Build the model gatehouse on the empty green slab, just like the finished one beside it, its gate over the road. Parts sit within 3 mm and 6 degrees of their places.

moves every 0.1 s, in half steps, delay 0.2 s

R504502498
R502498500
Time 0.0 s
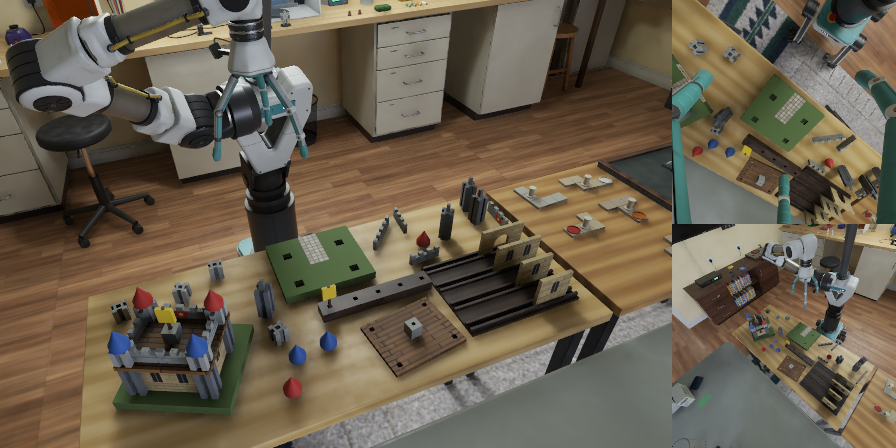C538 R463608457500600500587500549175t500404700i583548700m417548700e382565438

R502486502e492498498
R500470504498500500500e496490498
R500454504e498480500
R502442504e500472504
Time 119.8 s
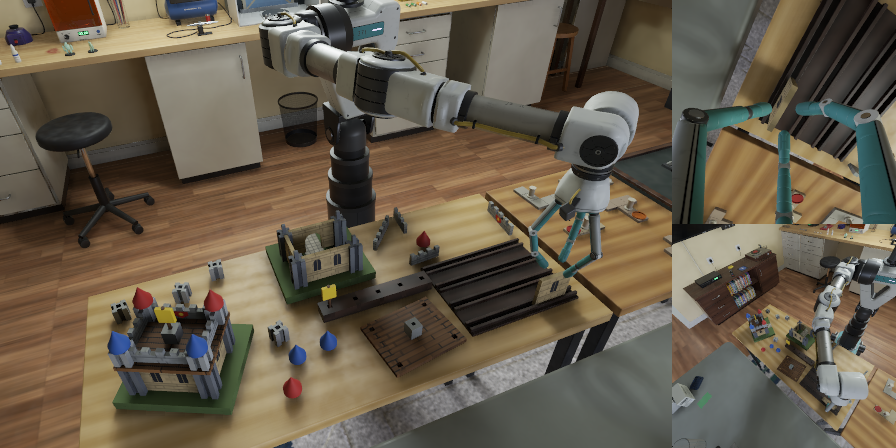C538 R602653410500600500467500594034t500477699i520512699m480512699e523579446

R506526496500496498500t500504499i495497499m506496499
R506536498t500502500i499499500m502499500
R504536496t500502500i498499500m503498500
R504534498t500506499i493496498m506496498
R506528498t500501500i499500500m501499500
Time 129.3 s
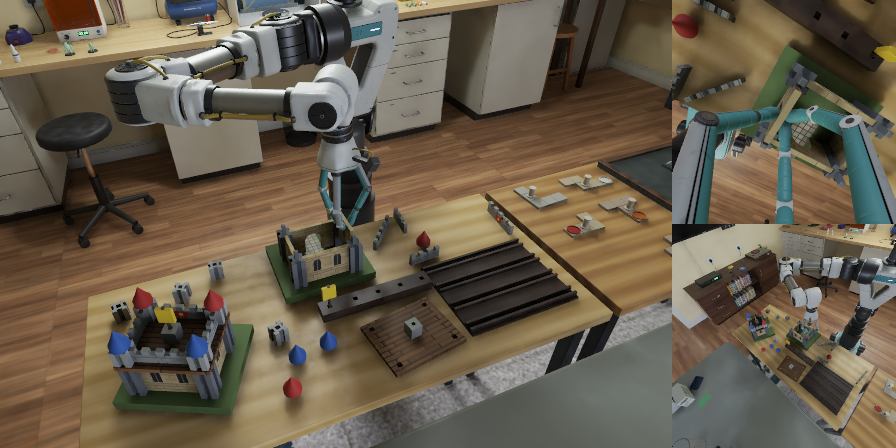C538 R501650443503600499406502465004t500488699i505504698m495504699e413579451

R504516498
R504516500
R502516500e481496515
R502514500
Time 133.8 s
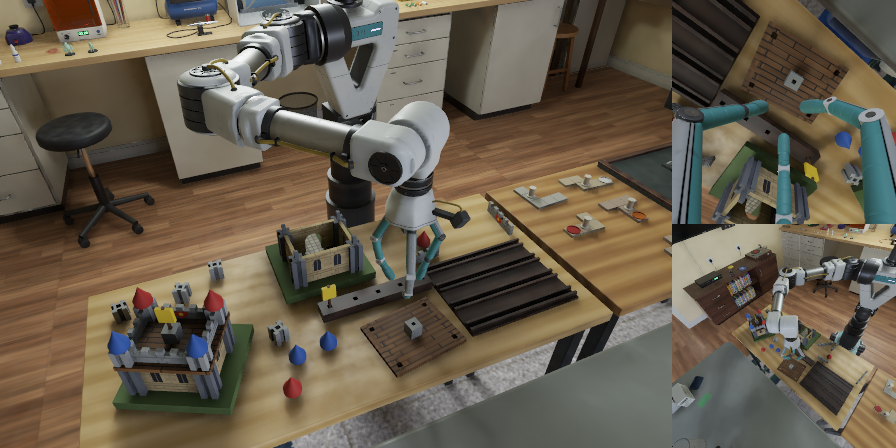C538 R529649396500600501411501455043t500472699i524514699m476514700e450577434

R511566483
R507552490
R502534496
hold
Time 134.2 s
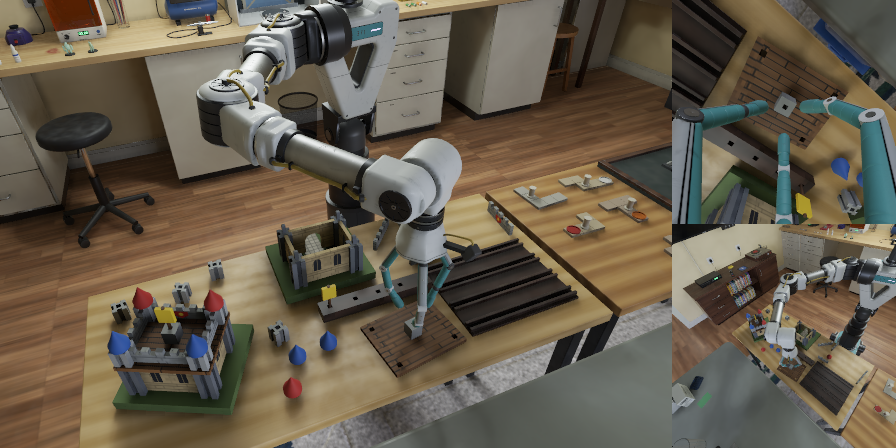C538 R532661390500600501412500453043t500472699i524514699m476514700e457582432

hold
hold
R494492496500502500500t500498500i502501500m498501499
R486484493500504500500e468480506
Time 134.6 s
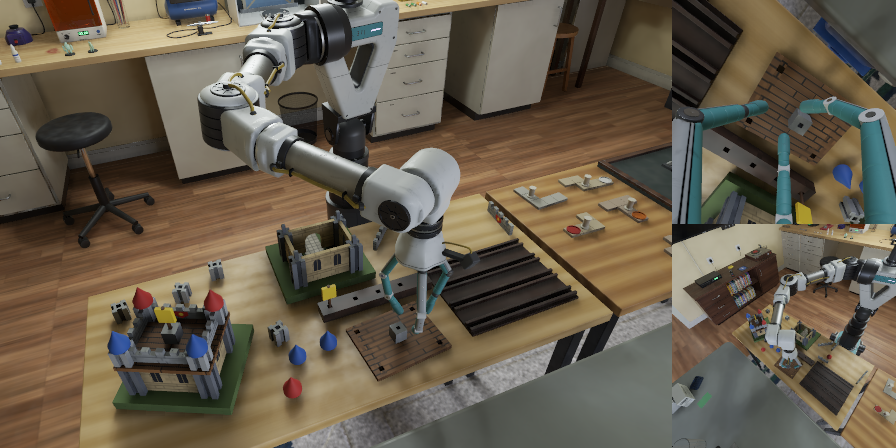C538 R532663390500600500412500453043t500472699i524514699m476514700e457584432

R475484489500506500500m499501500
R467492488500508500500
R471508488
R480518491500504500500
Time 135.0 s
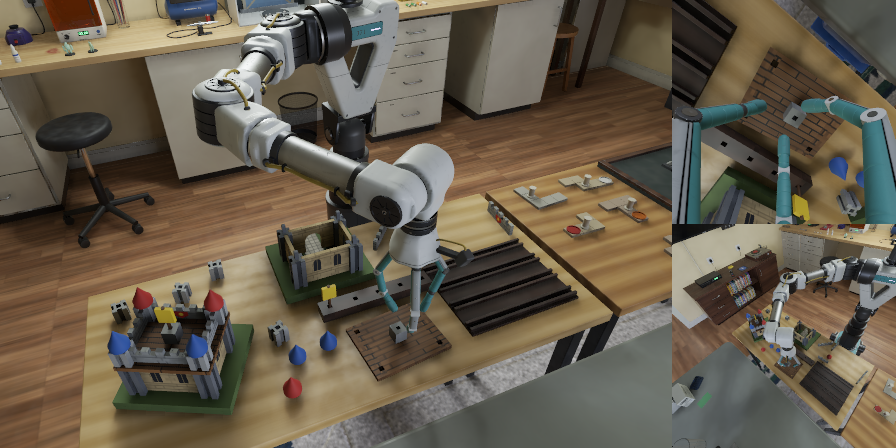C538 R529661389500600500411500455047t500470699i526515699m474515699e455582433

R490518495
hold
hold
hold
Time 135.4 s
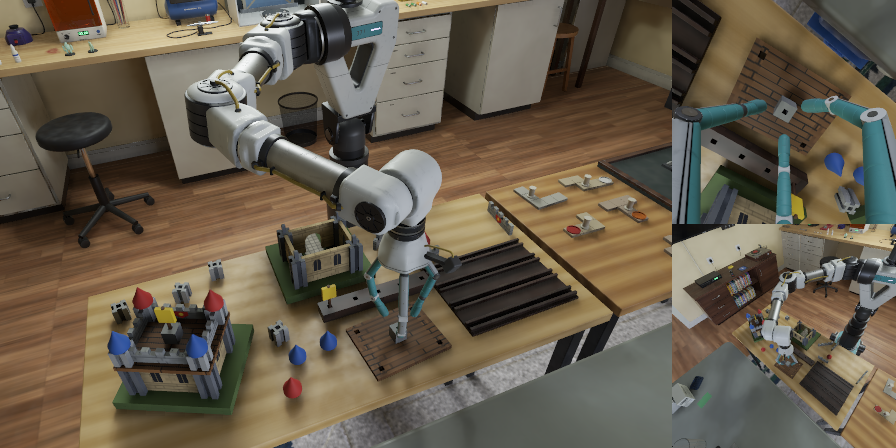C538 R525663388501600500410500457047t500470699i526515699m474515700e452582433

R504516498t500502500i498499500m503498500
R504528498i496498499m504497499
R504536498t500507499i491494498m509495498
R504536496t500501500i500499500m501499500
R502532498t500504499i496497499m505497499
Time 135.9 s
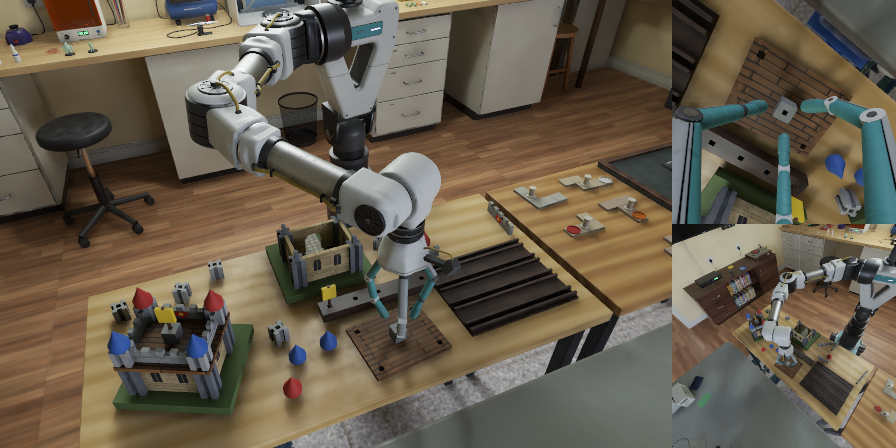C538 R525665388500600500410500457043t500472699i524514699m477513699e452583433

R502526498t500498501i503502501m496502501
R502518498
Rt500498501
hold
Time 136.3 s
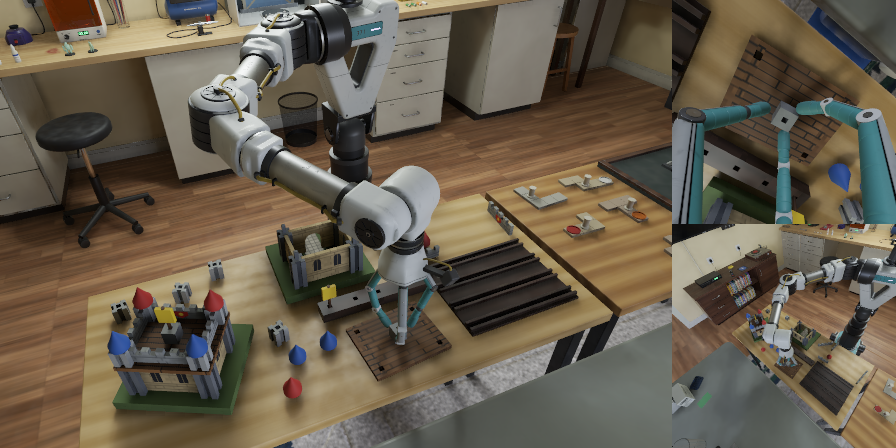C538 R525670388500600500410500457034t500475699i520511698m481511698e452586433

hold
Rt500503500i498499500m502499500
Rt500505500i497498500m504498500
Rt500505500i497498500
Rt500505500i497498500m504498500
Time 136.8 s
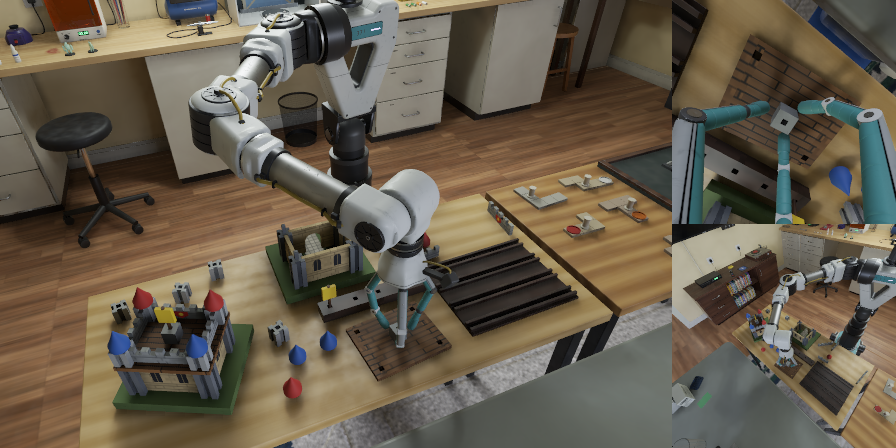C538 R525671388500600500410500457038t500475700i522512699m478512699e452586433

Rt500505500i497498500m504498500
Rt500505500i497498500m504498500
Rt500505500i497498501m499500500
Rt500505500i500501500m499501500
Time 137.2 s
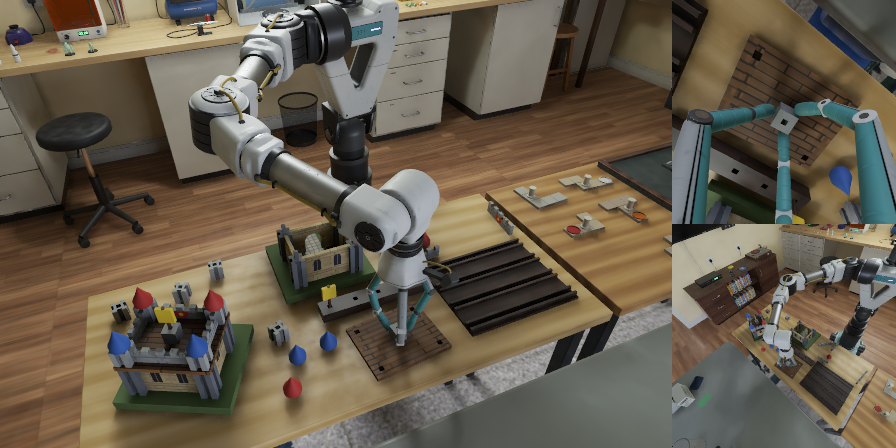C538 R525671388500600500410500457027t500482700i518510699m482510699e452586433

Rt500504498i496498498m506497498
Rt500507497i489494496m513493496
R502500498t500505498m511494497
R504488498t500506498i488494496m511494496
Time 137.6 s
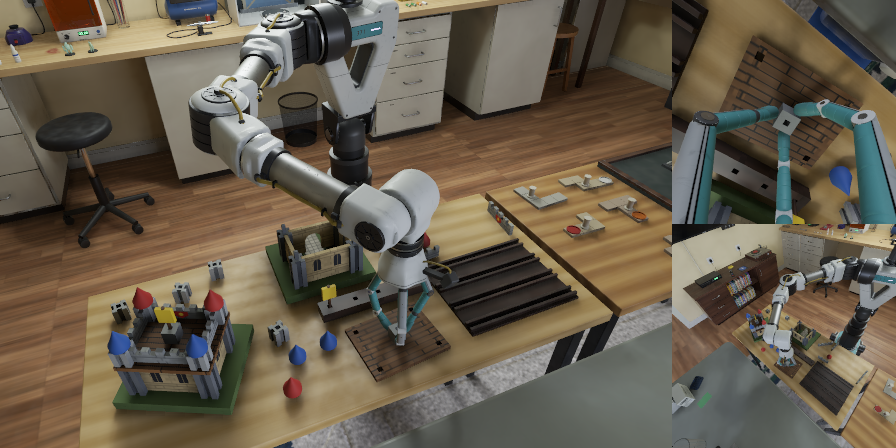C538 R525671388500600500410500457023t500486699i517510699m483510699e452586433

R504472500t500508498i486494496m513494496
R502452502t500509497i485493495m515494495
R498436506
R489422515502502502500t500509497i483492494m517492494
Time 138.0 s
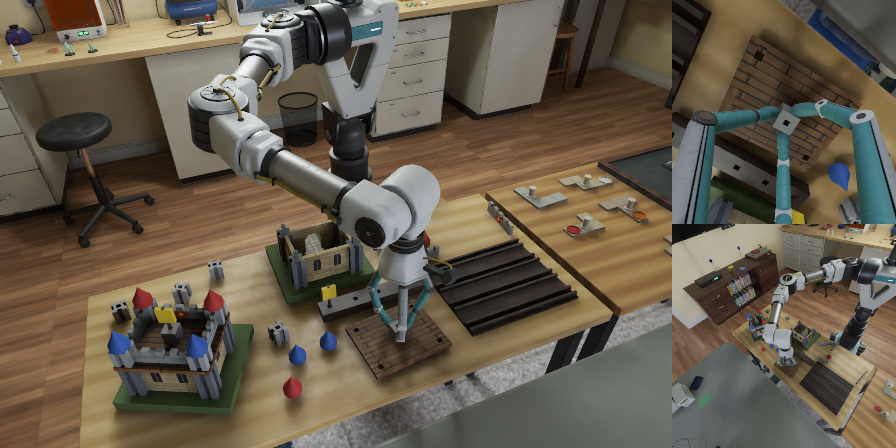C538 R525668388500600500410500457020t500487699i516508699m484509699e452585433

R481412527t500511496i481491493m519491493
R466410544500504502500t500512496i479490492m521490492
R453414562500504500500
R440426577500504500500e396466538
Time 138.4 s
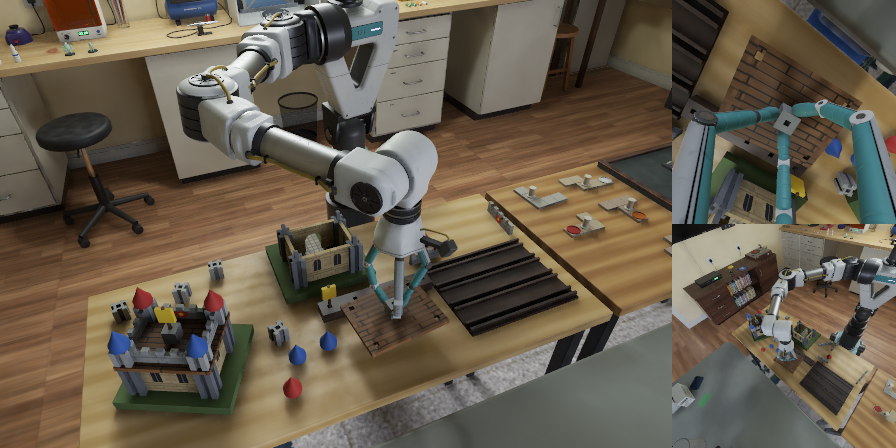C538 R523654391500600500409500458019t500488698i516508699m484509699e449580434

R431440588502504500500e389474546
R427458596502504500500
R423470600502506502500
R420482602m522491492
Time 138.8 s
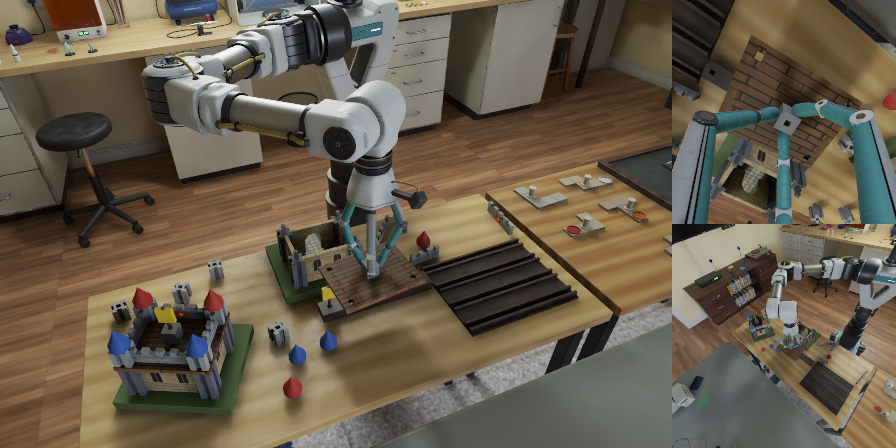C538 R512642405501600499408500460019t500488698i516508699m484509699e435575439

R422490602502504502500
R425498598502504500500
R429500594i478490491
R435502585502504500500
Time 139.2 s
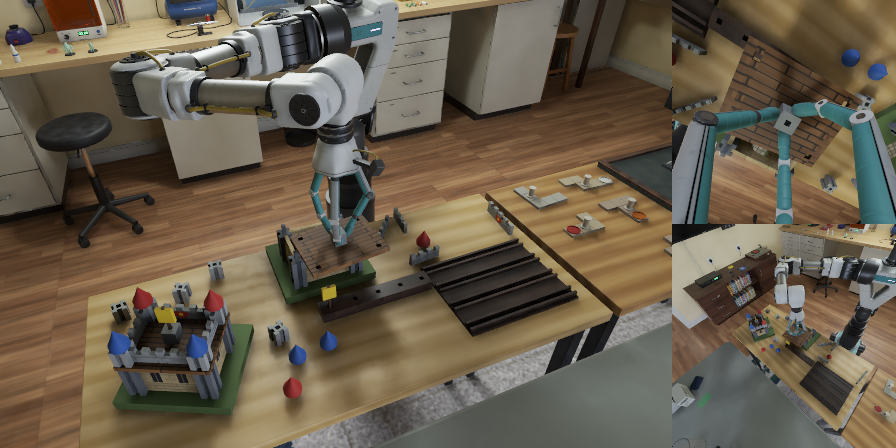C538 R498638423500600499407500463019t500488698i516508699m485509699e418575448

R444502577
R452502566
R459502554502502502500t500510496i477491491
R470506538
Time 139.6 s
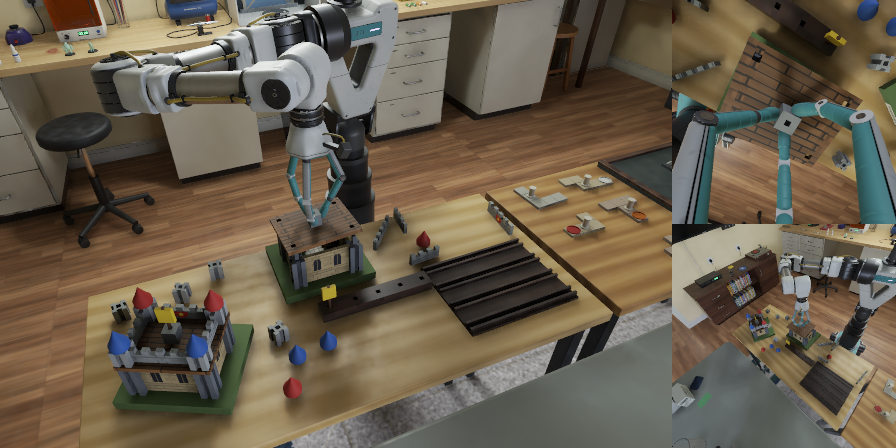C538 R486638437501600499406500465019t500488698i516508699m485509699e405578459

R481510527
hold
hold
hold
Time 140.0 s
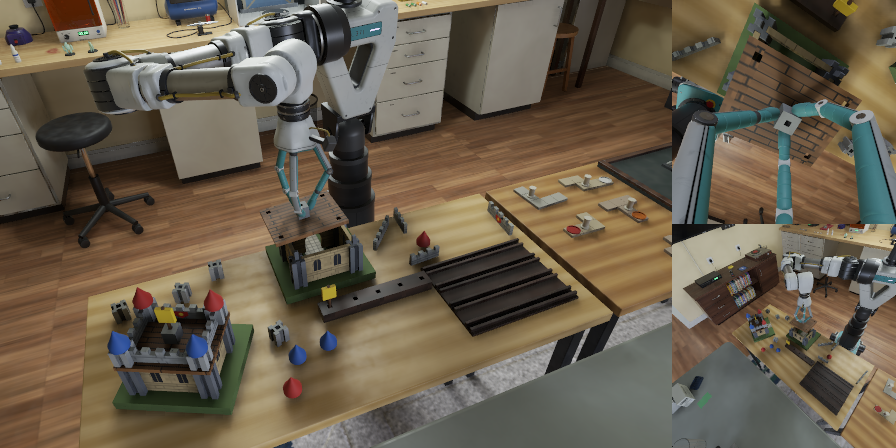C538 R481639444500600499406500465019t500488698i516508699m485509699e398579465

hold
R517502489500502502500
R533502480500502506500t501509497i476492491m522491492
R546502470500504508500e532484464
R550504469497504510500
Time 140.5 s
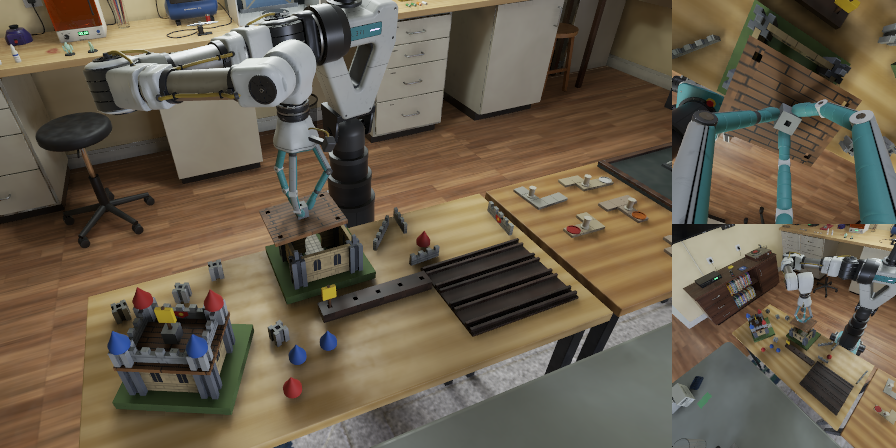C538 R481639444500600500406500466019t500488698i516508699m485509699e399579465

R537508474
R525514483498502504500
R513514491
hold
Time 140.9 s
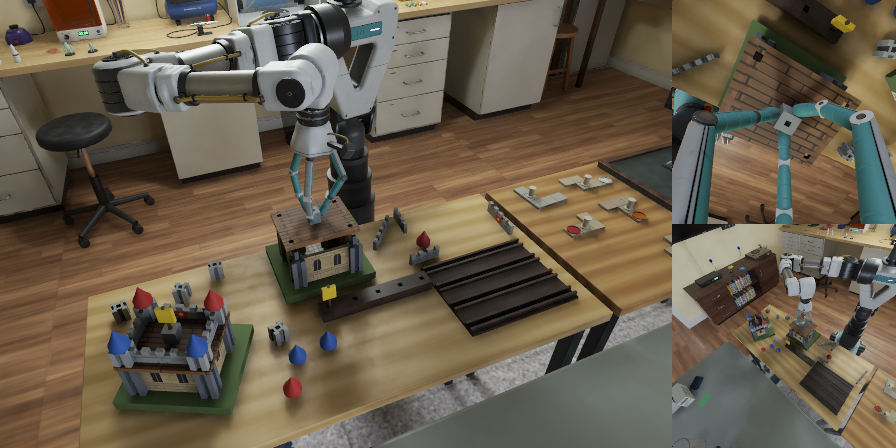C538 R488640440495600499406495468019t500488698i516509699m484509699e407577456

Rt501508498i477492491m523492491
hold
hold
hold
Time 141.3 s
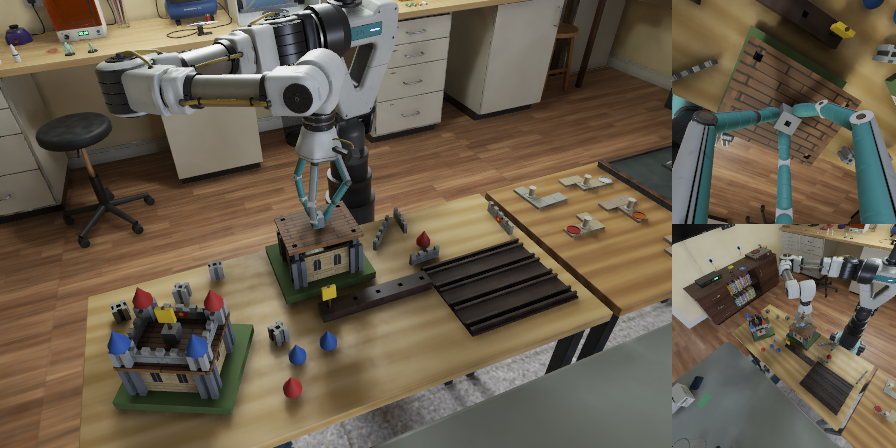C538 R489642438495600499405494468019t500488698i516509699m485509699e409577455

R502502500
R502504498
R502506498
R504506498
R504506500
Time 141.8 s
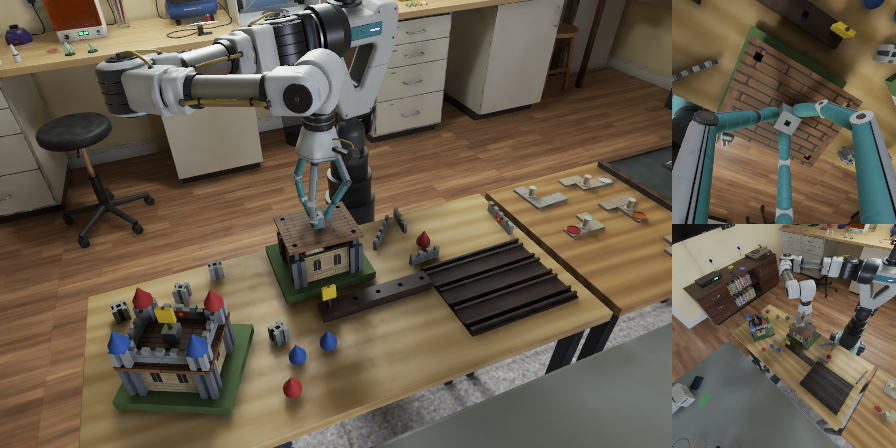C538 R489642439495600499405494468019t500488698i516508699m485509699e408577455

R504506500
hold
R502506498
R502506498
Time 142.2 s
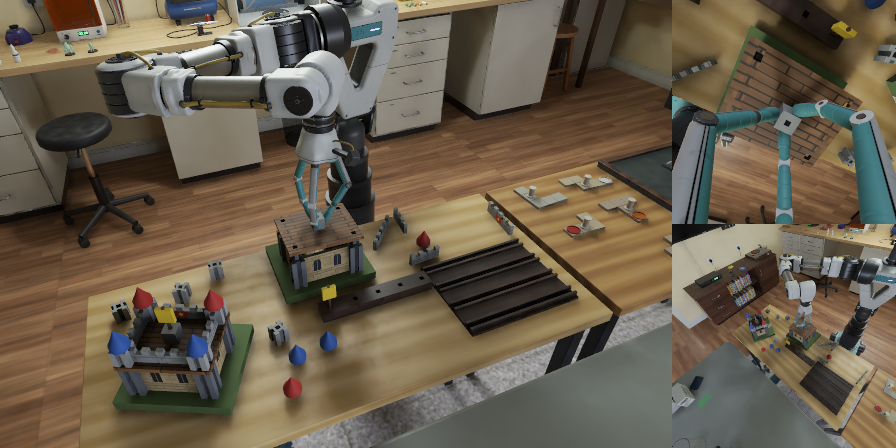C538 R489643439495600499405494468019t500488698i516508699m485509699e408577455

R502508498
R504510500t501507498i476492491
R504510500
R504512500
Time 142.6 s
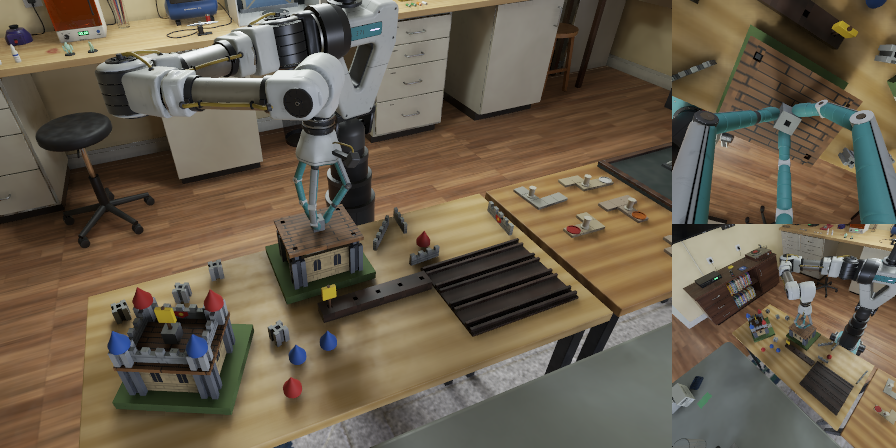C538 R489644438495600499405494468019t500488698i516508699m485509699e408577455

R502512498t501508498i477493491
R502512498t501508498
R502512498t501508498i476493491
R502512498t501507497
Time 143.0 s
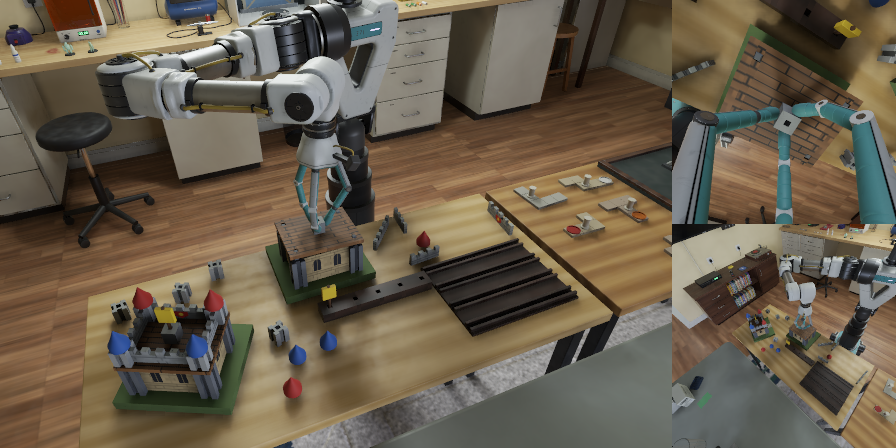C538 R489645439495600499405494468019t500488698i516508699m485509699e408578455

R502510500t501507497m523493491
R502508500t501507497
R504506500
R504506498
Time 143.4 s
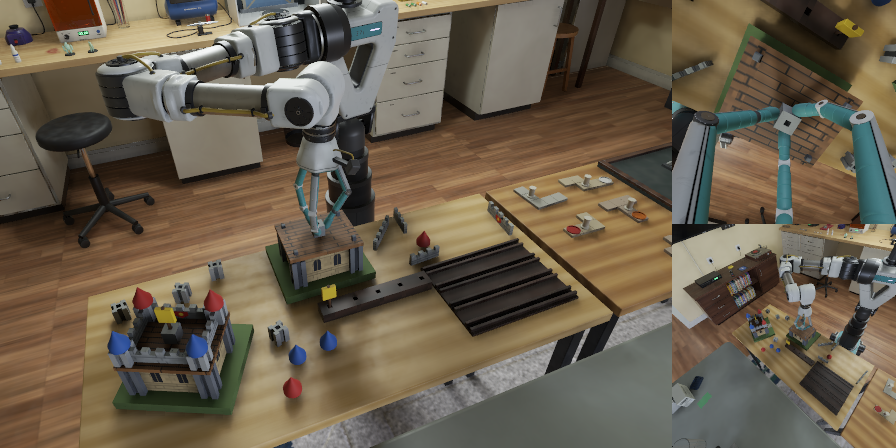C538 R489647438495600499405494468019t500488698i516509699m485509699e408578455

hold
hold
Rt501505499i482495494m518494494
Rt500502499i494498498m506498498
Rt500499500i501500500m499500500
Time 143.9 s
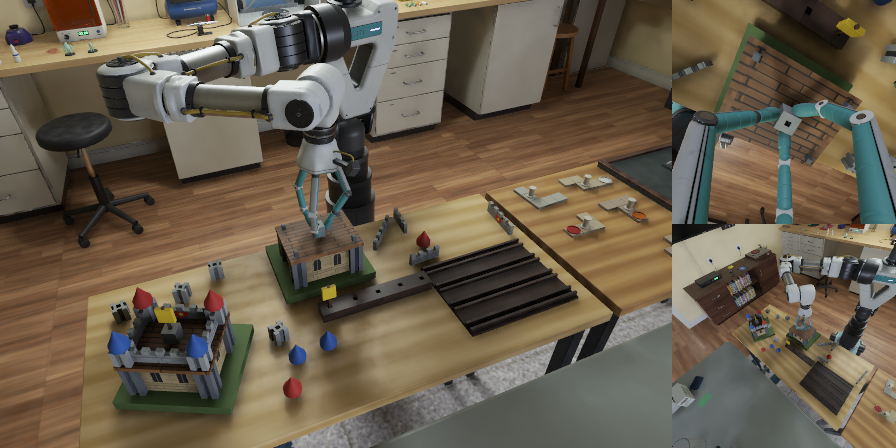C538 R489648439495600499405494468021t500488698i516509699m484510699e408578455

Rt500499500i501501500m499501500
Rt500498500i501501500m499501500
Rt500497500i501501500m499501500
Rt500492500i505503500m496503500
Rt500486501i510506500m490505500
Rt500485501i510506500m490505500
Ri506504500m494503500
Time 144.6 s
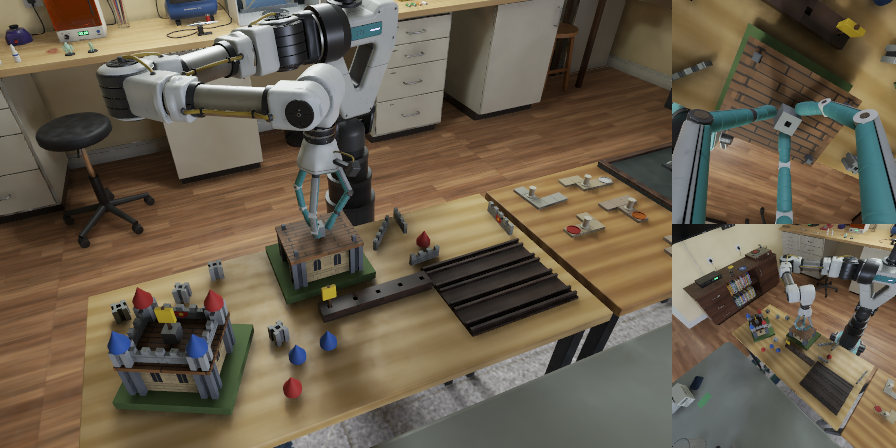C538 R489648438495600499405494468031t500481698i520511699m480513699e408578455

hold
Rt500498500
R502500500
R504488500
R502474500
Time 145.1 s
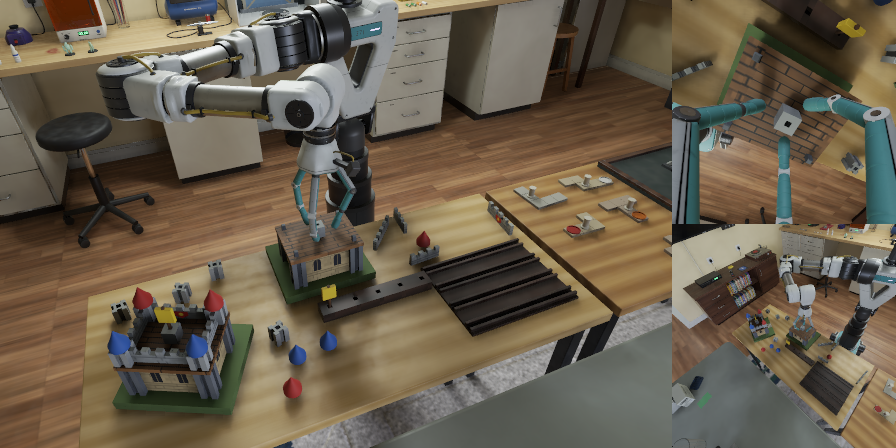C538 R489648438495600499405494468052t500468699i528516699m472516699e408578455

R494458498
R480452497
R454460496
R426476496
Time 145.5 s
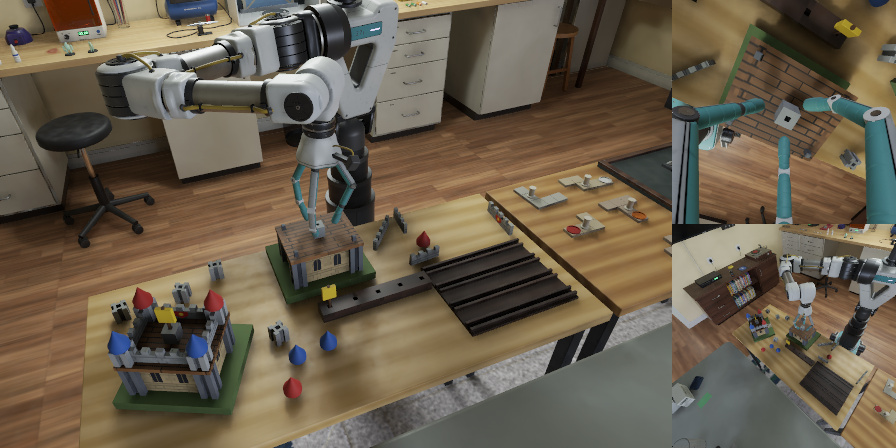C538 R489644439495600499405494468052t500468699i528516699m472516699e408578455

R400490495500502498500
R386498492
R378502494502502498500
R376506493502502498500
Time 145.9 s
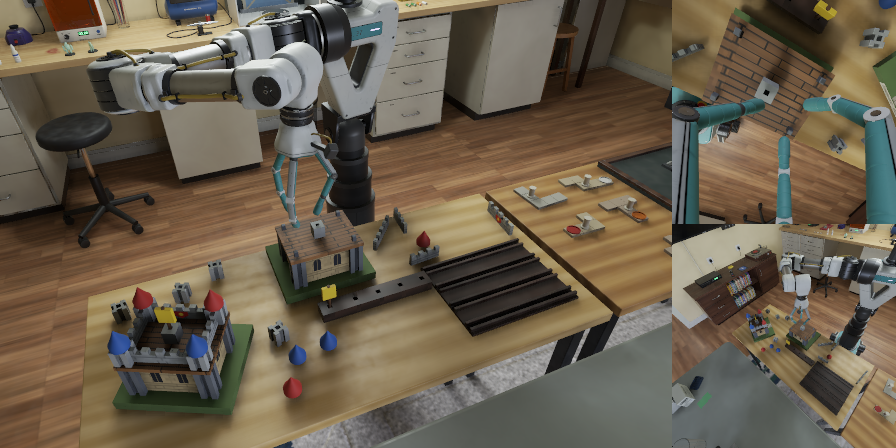C538 R478638438495600498405495468052t500468699i528516699m472516699e399579464

R376514493502502498500e427536630
R378522493500502498500e437538629
R384536492500502498500e447538623
R394550492e458532616
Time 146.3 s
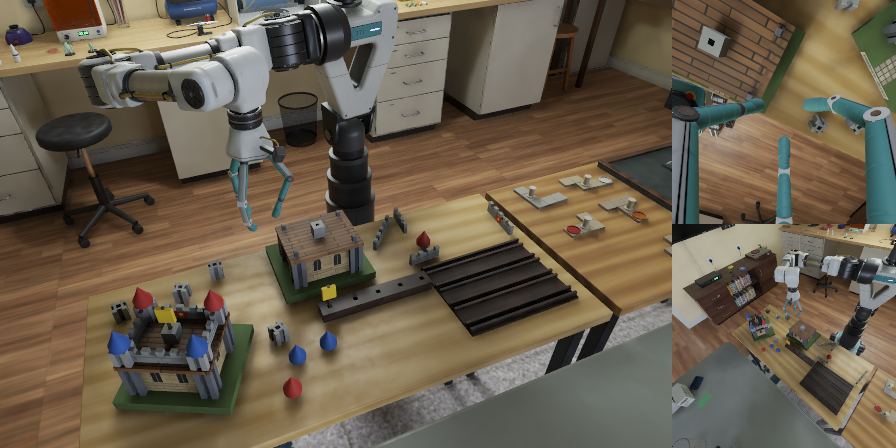C538 R456639437498600499405497470052t500468699i528516699m472516699e387583482

R412564495500500498500e469526600
R432574496e478520583
R454576496e482516569
R472574497500502500500e487512551
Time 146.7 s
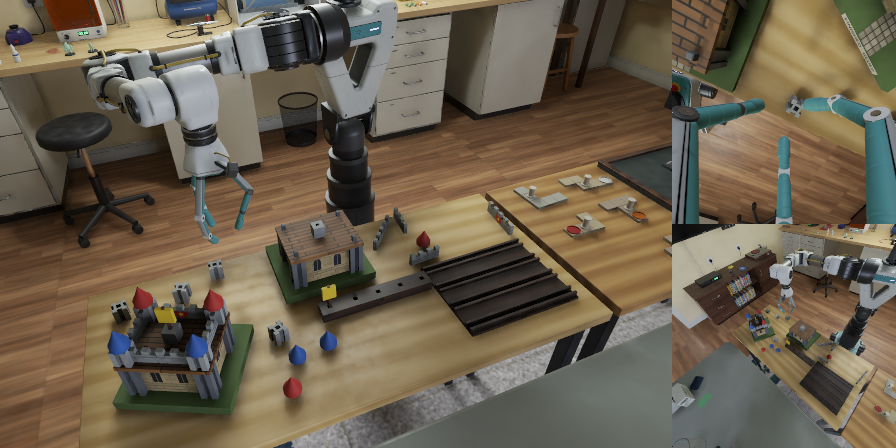C538 R437647436499600500405499470052t500468699i528516699m472516699e380588498

R486566497e492510538
R496554498
R500536500500500500500
hold
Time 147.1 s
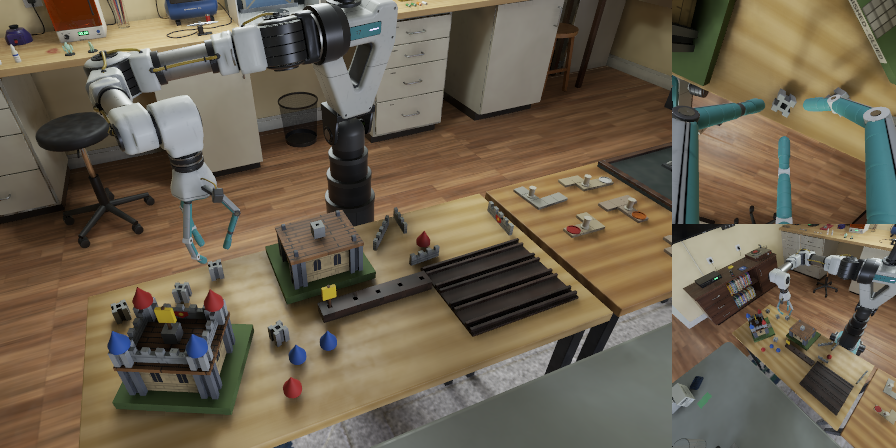C538 R430659436500600500404500471052t500468699i528516699m472516699e379589504

hold
hold
hold
R502502498
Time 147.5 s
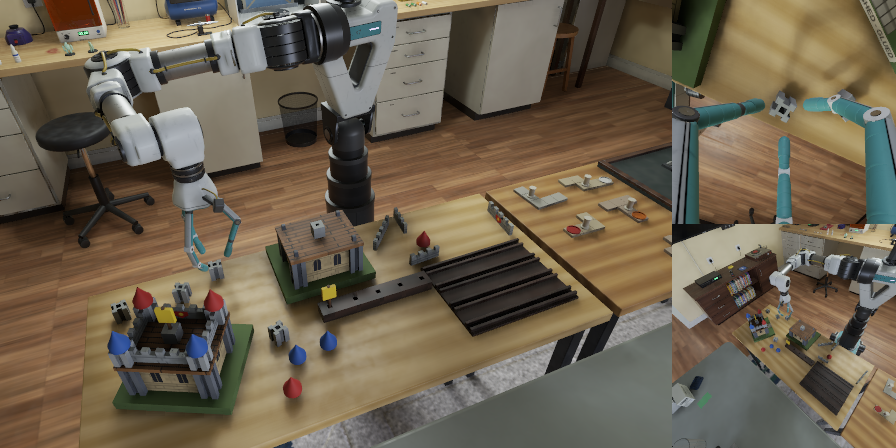C538 R430663436500600500404500471052t500468699i528516699m472516699e378589505

R502504498t500502500i498499500m502498500
R504514498i497499500m503498500
R504524498500498500500t500507499i491495498m510494498
R504532498t500502500i498499500m501499500
R504534498t500505499i494496499m507496498
R504532498t500498501i503501501m496502501
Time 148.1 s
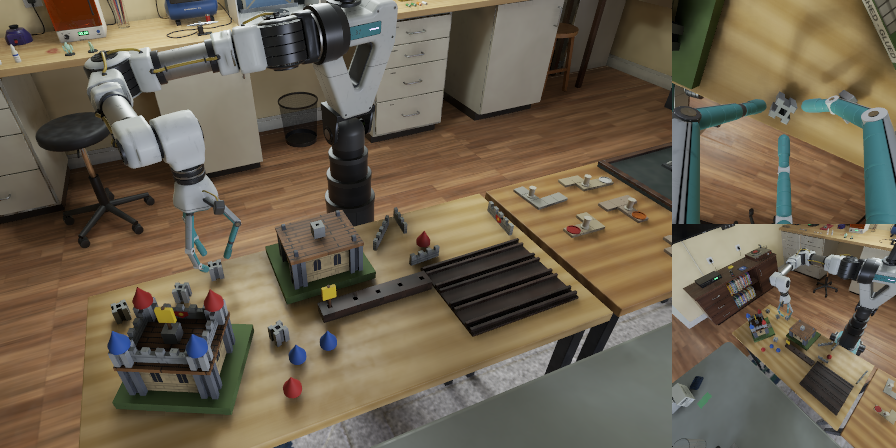C538 R430665436500600500404500471045t500470699i525515699m476514699e378589504

R504526498i502501501
R502516498
hold
R502504498
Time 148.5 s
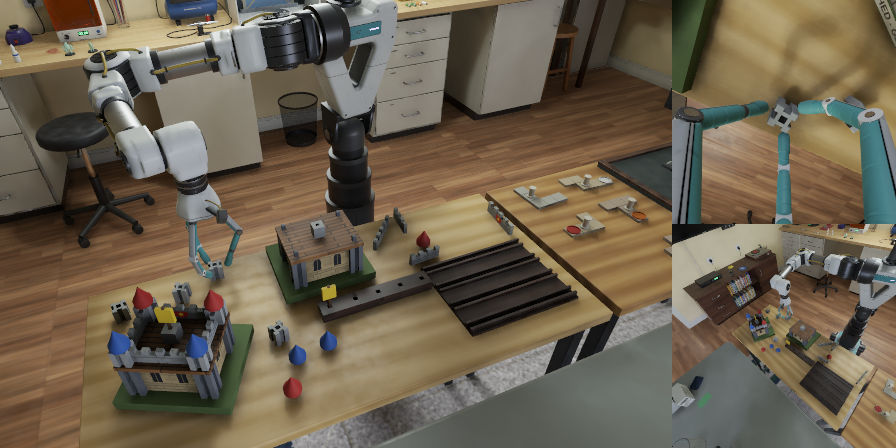C538 R430670435500600500405500470042t500472699i523513699m477513699e379589504

hold
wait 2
Rt500505500i496498500m504498500
hold
Rt500505500i496498500
